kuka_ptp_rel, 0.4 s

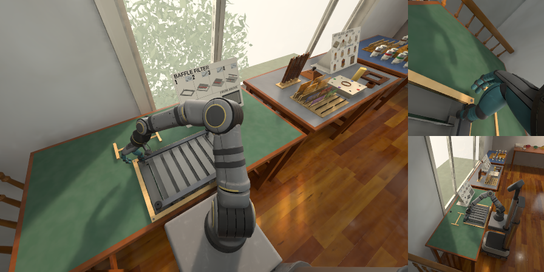R joints 31 43 58 103 -10 29 -51, 482 204 55, 0 0 -100, 35 94 0, 47, tips 12 5 105, 20 64 106, 6 64 106. Torso joints 483. Base. Camera 6 119 651, 56 -33 -76, -51 -86 0

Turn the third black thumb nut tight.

PTP_REL {A1 -2.76, A2 6.89, A3 0.48, A4 -9.79, A5 -2.24, A6 9.03, A7 -7.27}
GRIP(33.7)
SET_thumb({thumb_x 0.0, thumb_y 7.9, thumb_z -1.4})
SET_base({forward -0.3, left 0.2, turn_left 0.02})
